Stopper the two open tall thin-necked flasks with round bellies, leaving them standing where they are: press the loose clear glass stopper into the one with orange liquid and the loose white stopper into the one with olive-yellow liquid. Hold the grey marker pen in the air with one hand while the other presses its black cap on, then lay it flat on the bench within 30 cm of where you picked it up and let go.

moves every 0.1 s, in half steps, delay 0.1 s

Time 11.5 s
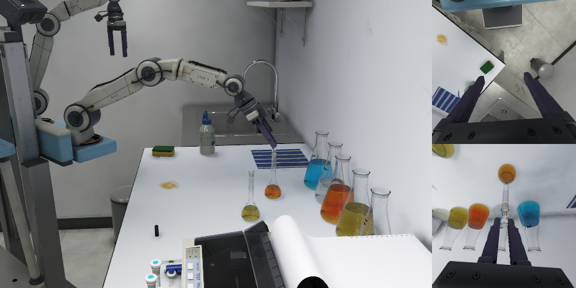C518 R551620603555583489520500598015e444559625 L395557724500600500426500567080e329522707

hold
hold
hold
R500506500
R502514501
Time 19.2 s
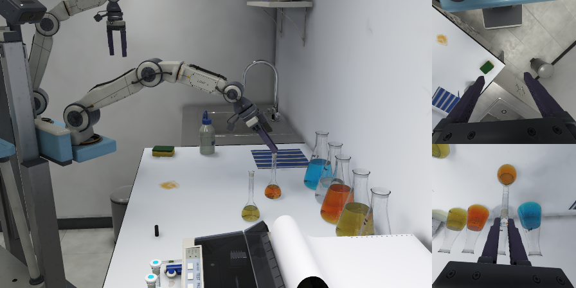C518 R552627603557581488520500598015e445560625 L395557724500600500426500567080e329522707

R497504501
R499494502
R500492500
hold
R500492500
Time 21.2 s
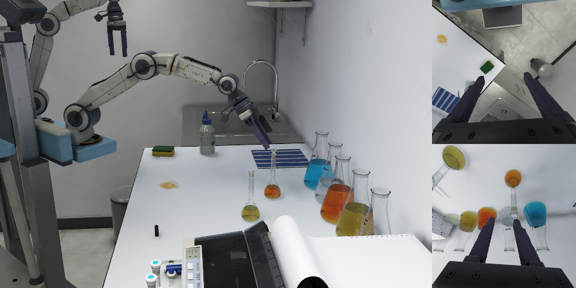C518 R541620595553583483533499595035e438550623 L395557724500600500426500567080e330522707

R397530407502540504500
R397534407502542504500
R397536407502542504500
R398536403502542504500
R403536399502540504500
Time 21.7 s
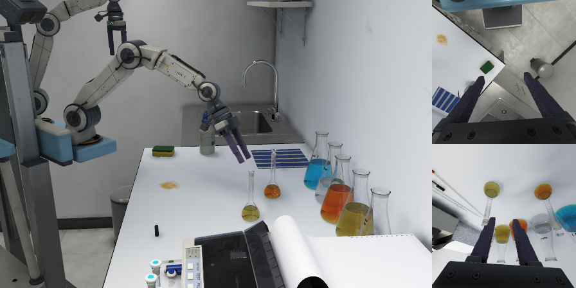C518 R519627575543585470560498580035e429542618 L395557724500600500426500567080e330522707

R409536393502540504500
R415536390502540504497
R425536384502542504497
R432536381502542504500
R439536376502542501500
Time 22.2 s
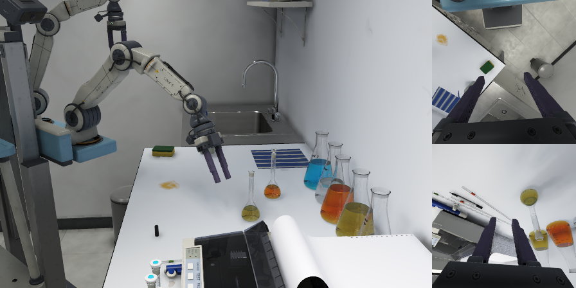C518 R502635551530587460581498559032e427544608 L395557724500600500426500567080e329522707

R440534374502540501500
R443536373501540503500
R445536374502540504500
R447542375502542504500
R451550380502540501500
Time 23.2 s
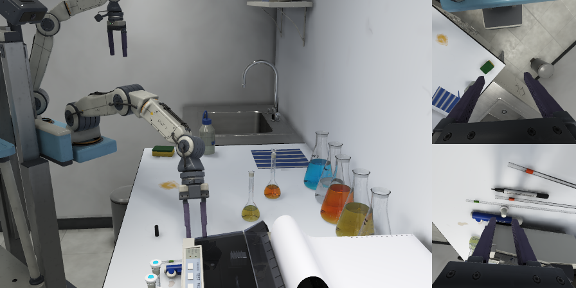C518 R485656506506589454599500514032e431576584 L395557724500600500426500567080e329522707

hold
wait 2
R500498500
hold
R500496500
hold
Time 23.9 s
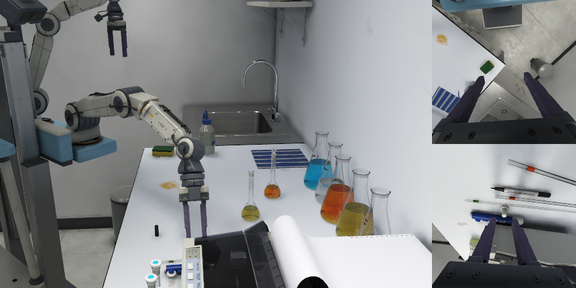C518 R485656506506588454599500514032e431576584 L395557724500600500426500567080e329522707

hold
hold
R502528485500500500497
R505552471
R503562467
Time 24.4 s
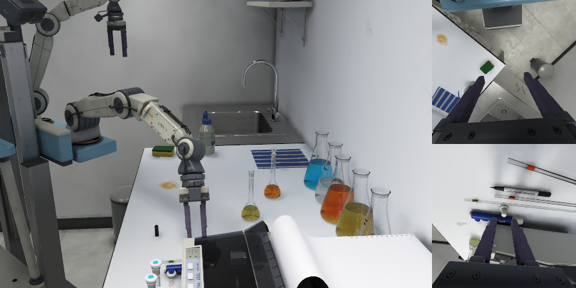C518 R485660504506588454599500514029e432581582 L395557724500600500426500567080e329522707

R503548474
R502526485
hold
hold
R500500500500500500472
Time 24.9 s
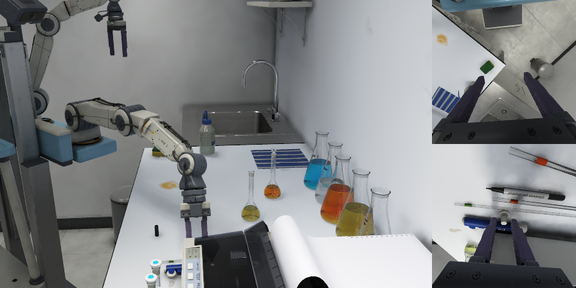C518 R486666500506588454599500514029e432590580 L395557724500600500426500567080e329522707

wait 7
R500502500
hold
hold
R497466517
R493436540
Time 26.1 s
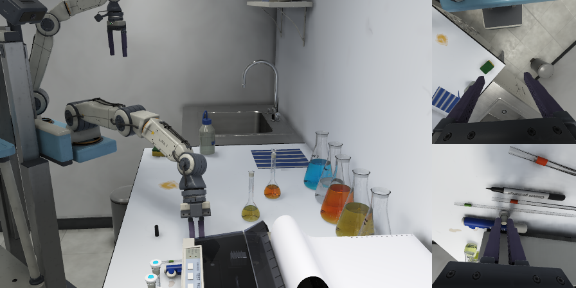C518 R486666500506588454599500513011e432589581 L395557724500600500426500567080e329522707

R488428574
R482452605
R479480626
R478494637
R476502640
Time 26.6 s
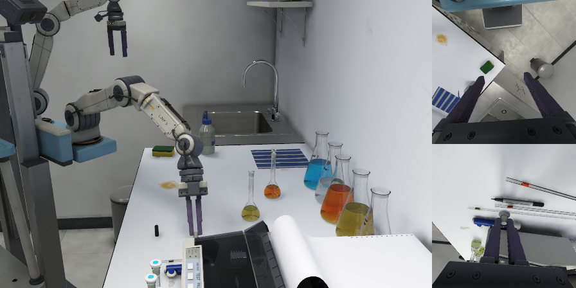C518 R483655519507588453599500514011e430561592 L395557724500600500426500567080e330522707

R476504640
R477504638
R477504638
R477506638
R477506638
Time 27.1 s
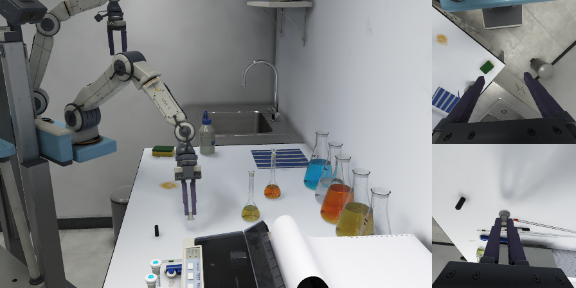C518 R478656548506588453599500514011e429547607 L395557724500600500426500567080e330522707

R476506636
R476504636
R478504637
R478504637
R479504635
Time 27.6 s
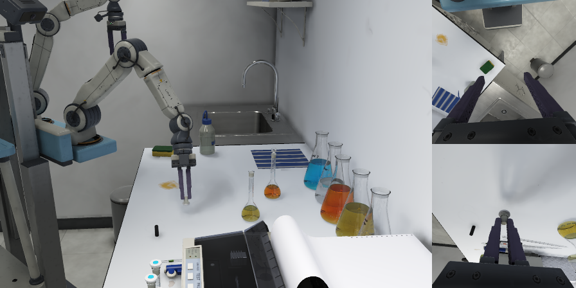C518 R473657578506588453599500514011e428540623 L395557724500600500426500567080e330522707

R478504637
R479504635
R478504637
R478504637
R478504637
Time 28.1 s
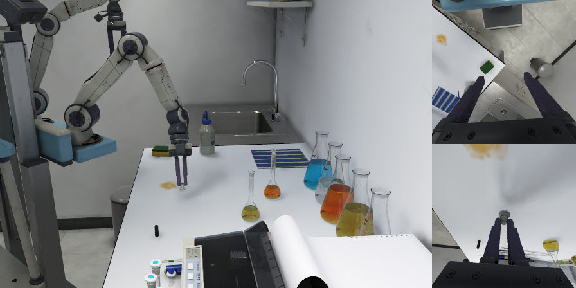C518 R468658607506588453599500514011e427537639 L395557724500600500426500567080e329522707

R478504637
R479504635
R478506637
R478510632
R480524620
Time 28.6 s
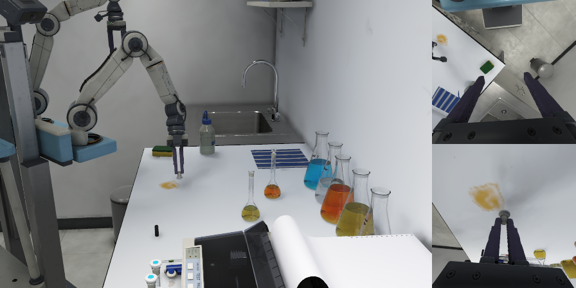C518 R463658636506588453599500514011e425538657 L395557724500600500426500567080e329522707

R484536601
R490540566
R495536534500500500519
R499524511
R499512502
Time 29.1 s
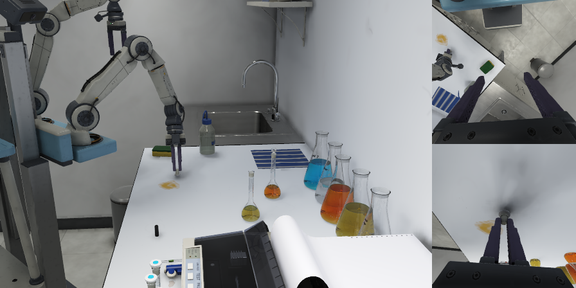C518 R460665652506588453599500513028e427544667 L395557724500600500426500567080e329522707

hold
hold
hold
R499464477504496500500 L521530475501506498496
R497434452508492502500 L543560449502512497492
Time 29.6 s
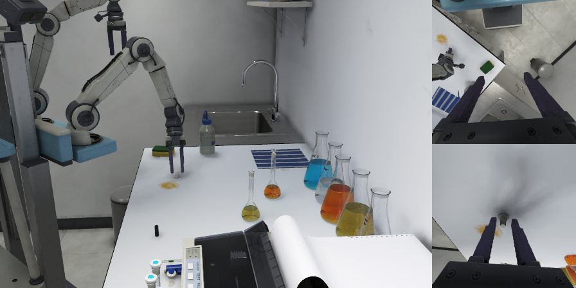C518 R460665652506588453599500514030e427543666 L396558723500600500426500567080e329522707

R495430416511488504500 L558584427502516497500
R491452389513486505500 L561590422503518495488
R490476372515484506500 L562594423503518495500
R489486365515484506500 L563592421503518495495
R489490365515482506500 L565592422501518494500
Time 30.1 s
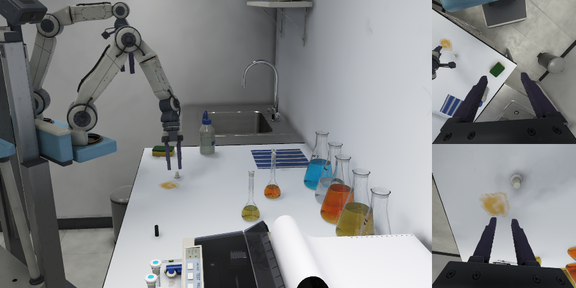C518 R459655629507593464597502524030e419532647 L409577707503600502435500576063e334523702

R489492365513482505503 L565592422501518494496
R488492367513482505500 L562592423501518494500
R491492371513484505500 L562592423503520495496
R491492378512484507500 L562592423502518497500
R492492385510484506500 L563590421501518494496
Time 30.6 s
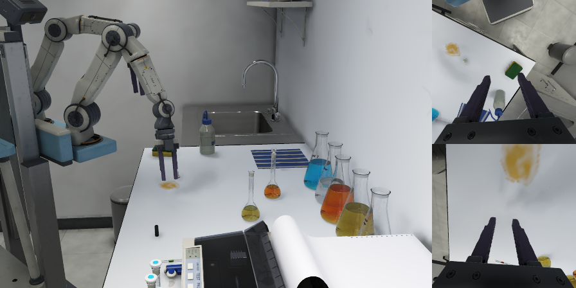C518 R457654601507597475593503536033e415530628 L423597691507600503447501585055e346528697

R492494388510484506500 L564590424501518494500
R491494387510484506500 L562592423501518494496
R490492379513484505500 L562592423503518495500
R490492372515482506500 L563592421503518495495
R488490367515482506500 L563590421501518494500
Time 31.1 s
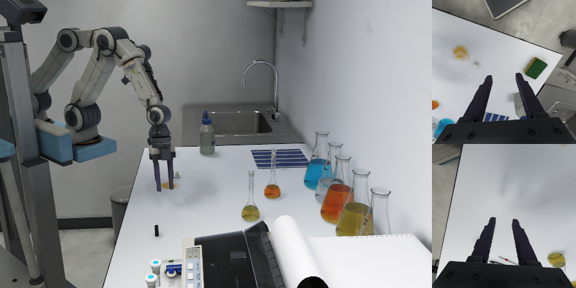C518 R455652576505599485589503546033e413533612 L436617674511599504458501591042e360539688

R489492365515480506500 L565592422500520496496
R488494367515480506500 L564592424501518494500
R488498367515482506500 L561594424503518495496
R489516377513484505500 L560596426503518495500
R489534393510486506500 L558602434503518495496
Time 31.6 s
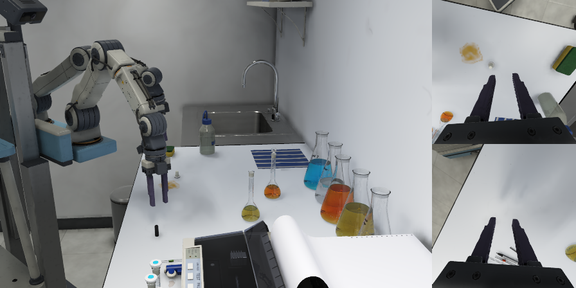C518 R453652548502600497582500558033e414544594 L450637658514599504471500596034e373558678

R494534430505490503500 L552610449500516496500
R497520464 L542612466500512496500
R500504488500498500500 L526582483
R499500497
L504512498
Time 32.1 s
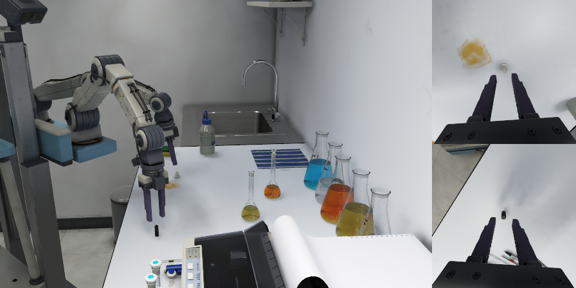C518 R453656539500600500579500561033e415551587 L458656651517599504479500598030e380577673

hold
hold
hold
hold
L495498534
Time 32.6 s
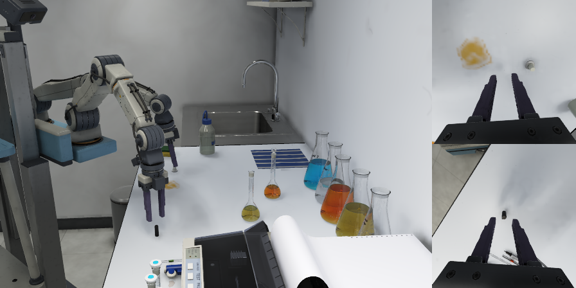C518 R453656539500600500579500561033e415551587 L458656651517598504479500598030e380577673

L486498566
L480498592
L479500594
L485500567
hold
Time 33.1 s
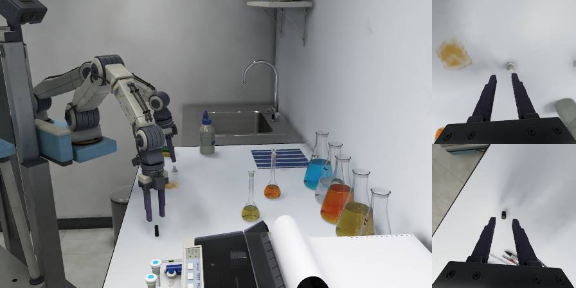C518 R453656539500600500579500561033e415551587 L455656667517598503479500598030e378566682

hold
hold
hold
R500514500500512500500 L503526499
R500528500500524500500 L507552499500502500497
R500540500500532500500 L509562500500502500497
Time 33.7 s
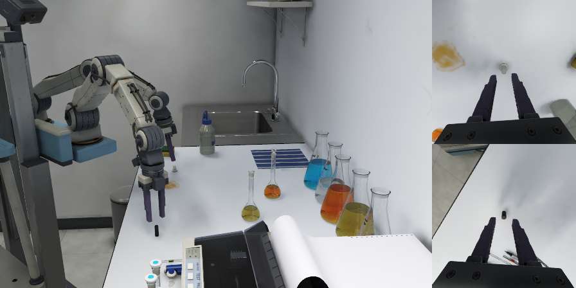C518 R453658539500600500582500557033e416552586 L455660668517598504479500598027e379567682

R500542500500534500497 L508548502
R500540500500534500500 L503526502
R500536500500530500500 L502512501
R500524500500520500500
hold
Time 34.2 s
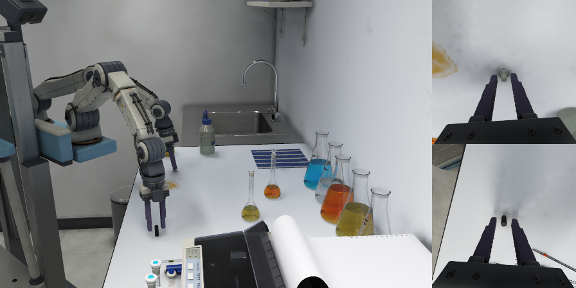C518 R453666539500600500593500537030e418557584 L456666668517598503480500598027e381572682

hold
R498500499500500500470 L500500500500500500473
hold
hold
R499500502
